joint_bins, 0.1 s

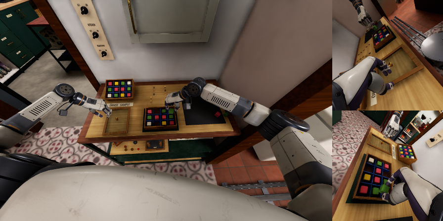R joints 65 21 -79 88 80 -56 -23, 511 60 105, 0 -1 -100, 10 99 -1, 12, tips 15 27 124, 15 64 125, 6 44 68, -10 41 60, -21 40 54. L joints -6 69 -2 89 106 -72 -81, 412 459 70, 0 0 -100, -32 95 0, 25, tips 14 -27 124, 24 -67 125, 7 -67 126, -10 -40 66, -21 -39 60. Torso joints 782. Base. Camera 121 14 643, 57 11 -81, 20 -98 0

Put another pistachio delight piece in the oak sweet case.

127 119 126 127 130 125 121 0 128 128 128 128 128 128 128 128 128 128 128 128 128 128 128 128 128 128 128 128 128 128 68 128 128 128 128 128 128 128 128 128 128 128 128 128 128 128 128 128 128 128
